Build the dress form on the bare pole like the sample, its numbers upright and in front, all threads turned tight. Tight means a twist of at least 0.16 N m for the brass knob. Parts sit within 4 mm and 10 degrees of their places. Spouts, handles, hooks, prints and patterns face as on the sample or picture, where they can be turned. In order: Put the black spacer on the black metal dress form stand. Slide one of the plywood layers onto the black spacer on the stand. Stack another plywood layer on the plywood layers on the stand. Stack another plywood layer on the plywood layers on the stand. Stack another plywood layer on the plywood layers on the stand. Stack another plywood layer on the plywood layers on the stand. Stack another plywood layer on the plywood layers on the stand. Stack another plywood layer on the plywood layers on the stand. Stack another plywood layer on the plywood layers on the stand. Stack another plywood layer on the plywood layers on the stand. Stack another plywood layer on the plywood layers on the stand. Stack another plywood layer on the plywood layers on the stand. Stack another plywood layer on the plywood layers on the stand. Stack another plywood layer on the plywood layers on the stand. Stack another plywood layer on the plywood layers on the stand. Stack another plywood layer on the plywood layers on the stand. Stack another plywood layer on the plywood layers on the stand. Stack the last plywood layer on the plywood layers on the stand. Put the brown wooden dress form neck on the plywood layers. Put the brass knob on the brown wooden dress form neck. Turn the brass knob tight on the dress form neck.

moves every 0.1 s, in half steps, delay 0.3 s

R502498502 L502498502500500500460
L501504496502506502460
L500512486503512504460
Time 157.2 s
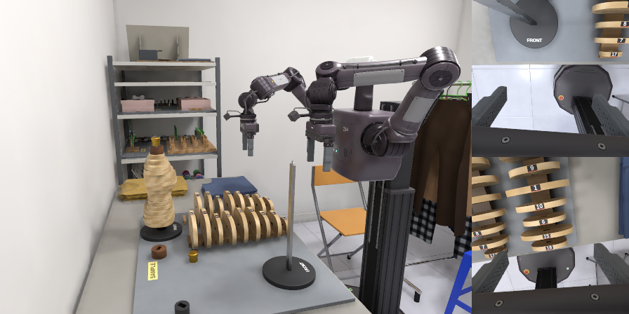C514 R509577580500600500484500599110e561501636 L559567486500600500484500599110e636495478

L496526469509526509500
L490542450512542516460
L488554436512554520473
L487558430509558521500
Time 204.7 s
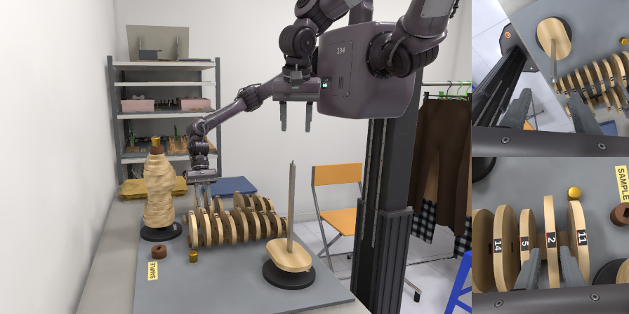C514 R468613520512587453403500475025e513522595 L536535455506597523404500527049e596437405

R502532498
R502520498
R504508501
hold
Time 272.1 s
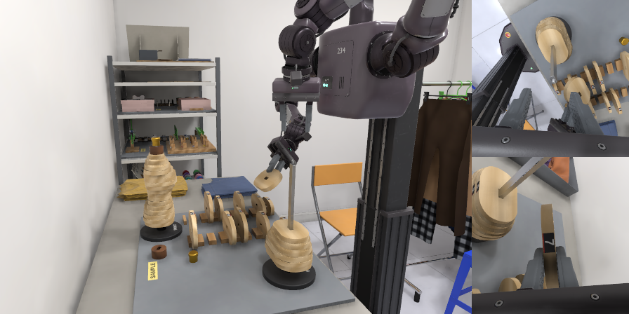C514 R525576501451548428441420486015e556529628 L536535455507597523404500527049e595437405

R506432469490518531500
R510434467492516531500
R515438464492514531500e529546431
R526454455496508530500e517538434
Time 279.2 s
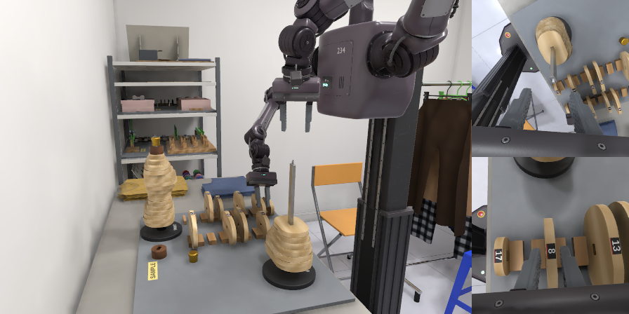C514 R522619531507587451403494475025e543522626 L536535455507597523404500527049e595437405

R502500500
hold
hold
hold
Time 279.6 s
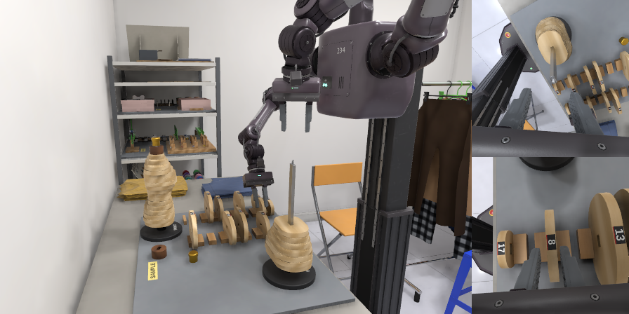C514 R521620533513587453403500475025e542523625 L536535455507597523404500527049e596437405

R502500498
hold
R502500498
hold
hold
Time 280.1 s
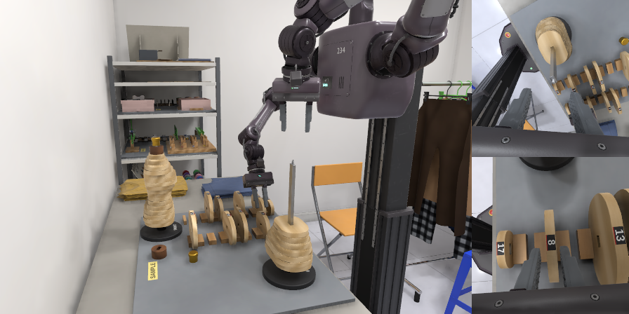C514 R521620533513587453403500475025e542523625 L536535455507597523404500527049e595437405

hold
R502506500
R502516498
R502530498
R500538498
R500532498
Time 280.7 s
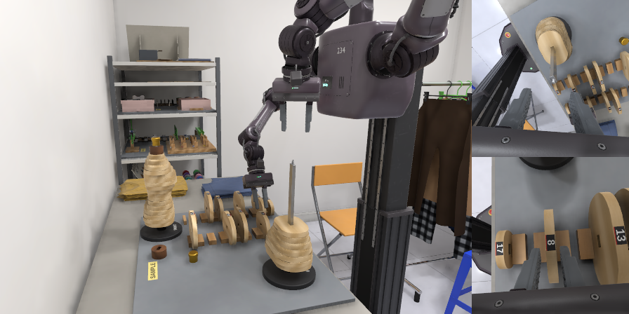C514 R521622533513587453403500475025e542524625 L536535455507597523404500527049e595437405

R502520498
R502508500
R502502500
hold
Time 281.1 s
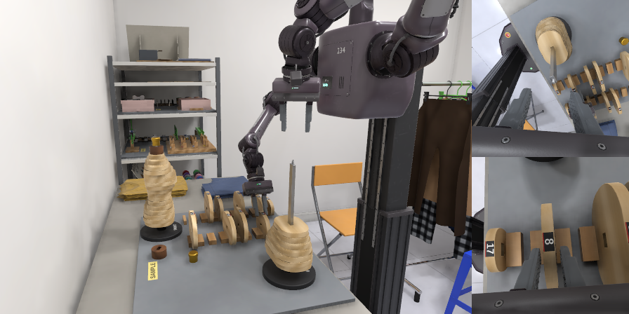C514 R521629533513587453403500475025e542528622 L536535455507597523404500527049e595437405

R502500500500500500476
hold
hold
hold
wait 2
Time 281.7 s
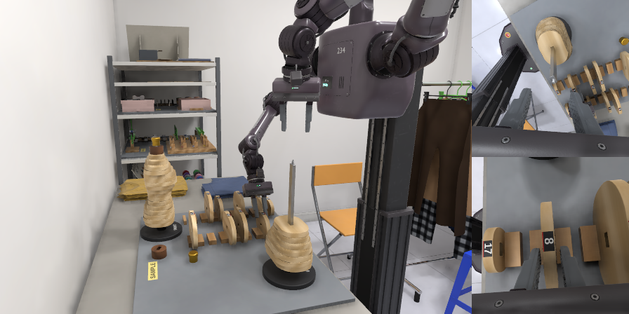C514 R521630533513587453403500475025e542529621 L536535455507597523404500527049e595437405

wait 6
R502496500
hold
R502498500
hold
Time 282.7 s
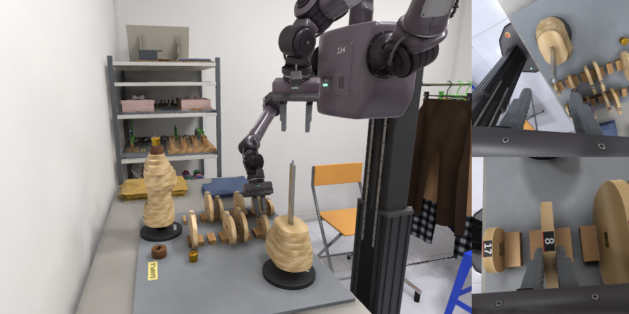C514 R521630533513587453403500475015e542529621 L536535455507597523404500527049e595437405

hold
R502482500
R502462498
R503436490
R506416483500500502500
R503414474497500506500
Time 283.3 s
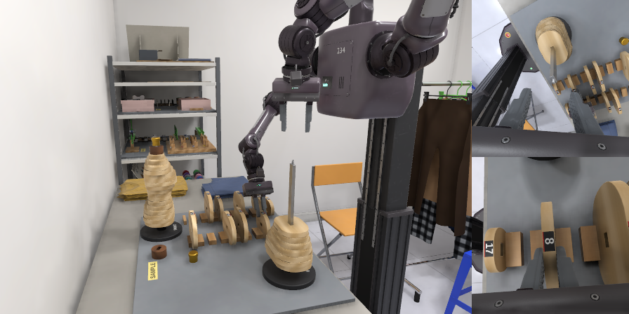C514 R521628533513587453403500475015e542528622 L536535455507597523404500527049e595437405

R502424470494500511500
R496436467491498519500
R491448464489498525500e501482510
R489458464486498530500
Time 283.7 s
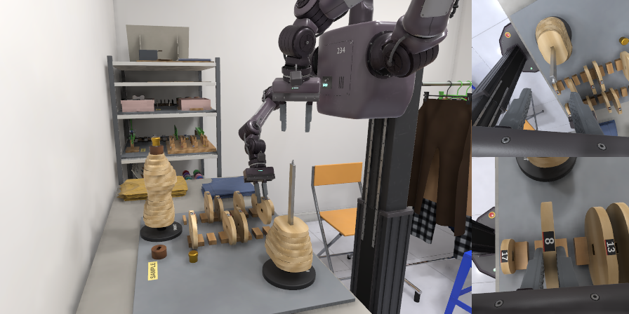C514 R521612529511587452403498475015e541522626 L536535455507597523404500527049e595437405

R487466464484498532500
R489468464483498534500
R487466464483500534500
R487464464483500534500
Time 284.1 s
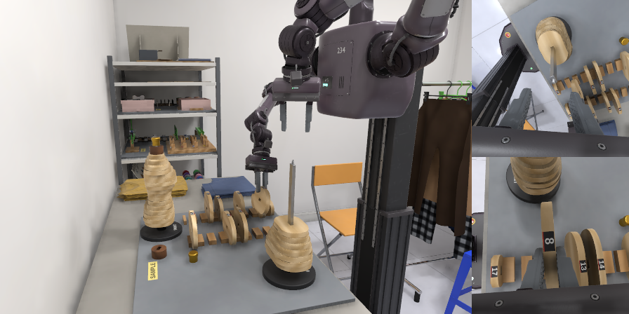C514 R519600521495584446406478475015e542518629 L536535455507597524404500527049e595437405

R489464464483498534500
R491460462485500534500
R493452461485500534500
R500444458483500534500
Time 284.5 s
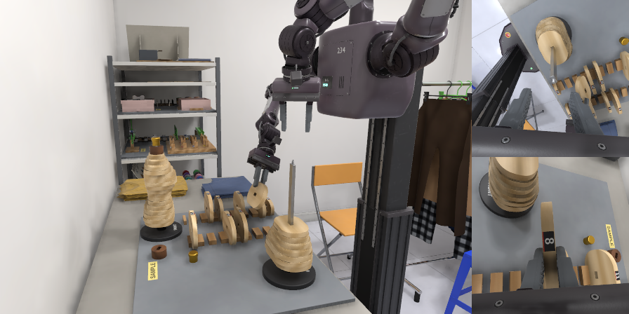C514 R516593513476573436415452478015e545518630 L536535455507597523404500527049e595437405

R504436458483502534500
R510426455483504534500
R514420453483506534500
R520416452483506534500
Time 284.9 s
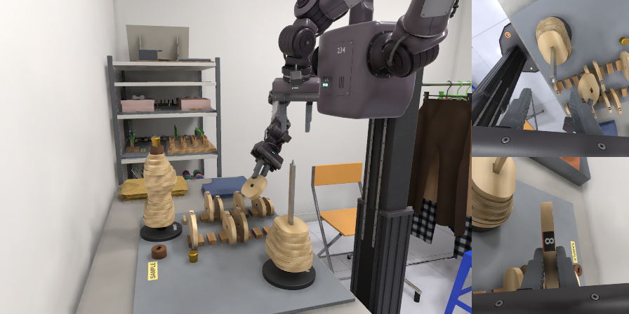C514 R514583505459557428430430484015e549523629 L536535455507597523404500527049e595437405

R524414453485506534500
R533424452489506535500e538570441
R543440449491508535500e545570431
R555458447495508536500
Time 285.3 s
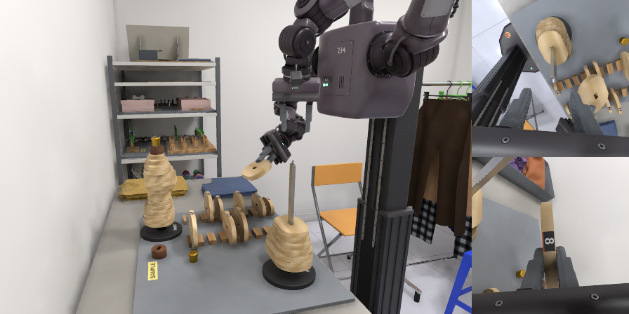C514 R517566494445535424450413496015e555534623 L536535455507597523404500527049e595437405

R566474446501508534500
R572490447505508535500
R571500449506506531500
R557504463505504523500
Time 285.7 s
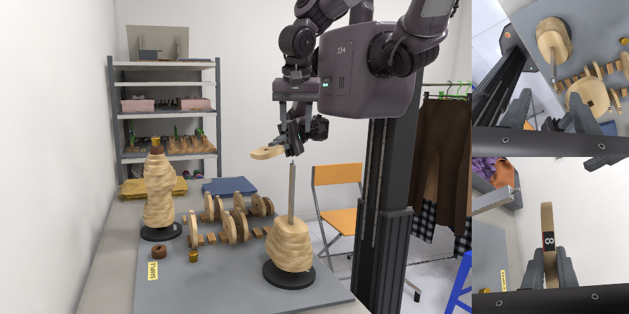C514 R526552483434514426474403504015e566549608 L536535455507597523404500527049e595437405

R537504479502502514500
R517502492501502506500
hold
hold
